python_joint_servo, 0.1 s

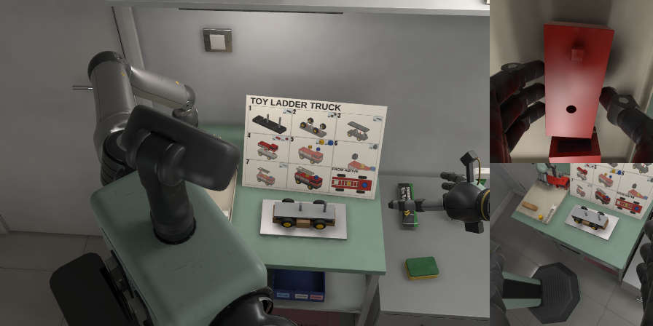R joints 90 49 -68 93 -73 40 159, 549 -107 511, -9 78 -61, 97 -8 -24, 126, tips 0 -75 145, 23 74 147, 0 74 147, -23 74 147. L joints 73 77 -121 80 -41 4 -38, 360 596 36, 0 0 -100, 69 72 0, 49, tips 0 35 145, 23 -32 147, 0 -32 147, -23 -32 147. Torso joints 908. Base. Camera -109 -486 1443, 34 54 -77, 83 -56 -3
right.servo_j([1.567, 0.861, -1.190, 1.619, -1.282, 0.694, 2.773])
right.gripper.move(0.126)
right.move_thumb(0.000, -0.075, 0.145)
right.move_index(0.023, 0.074, 0.147)
right.move_middle(0.000, 0.074, 0.147)
right.move_ring(-0.023, 0.074, 0.147)
left.servo_j([1.267, 1.339, -2.120, 1.398, -0.720, 0.063, -0.661])
left.gripper.move(0.049)
left.move_thumb(0.000, 0.035, 0.145)
left.move_index(0.023, -0.032, 0.147)
left.move_middle(0.000, -0.032, 0.147)
left.move_ring(-0.023, -0.032, 0.147)
torso.move(0.908)
base.move(0.000, 0.000, 0.000)

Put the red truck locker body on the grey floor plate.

left.gripper.move(0.032)
left.move_thumb(0.000, 0.014, 0.140)
left.move_index(0.023, -0.022, 0.145)
left.move_middle(0.000, -0.022, 0.145)
left.move_ring(-0.023, -0.022, 0.145)
